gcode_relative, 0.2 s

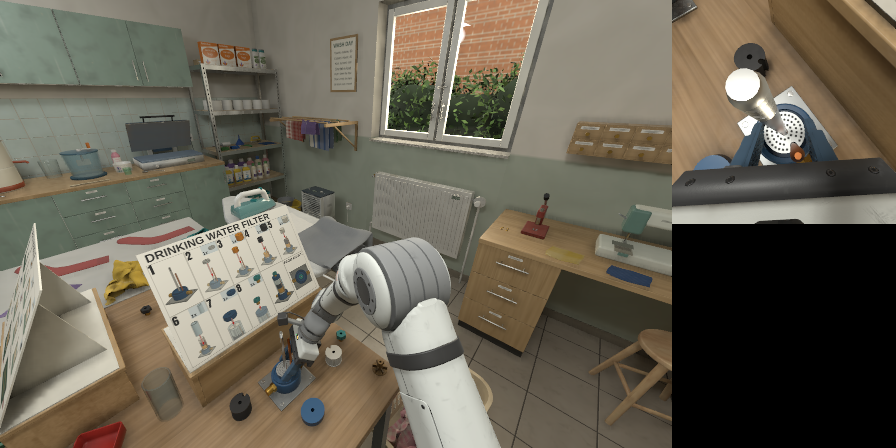R 422 436 60, -30 46 -83, 84 54 0, 48. Base. Camera 11 175 720, 86 25 -44, 28 -96 0

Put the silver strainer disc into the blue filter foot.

G91 G1 X0.0 Y-0.1 Z-0.4 A0.0 B0.0 C0.0 S37.1
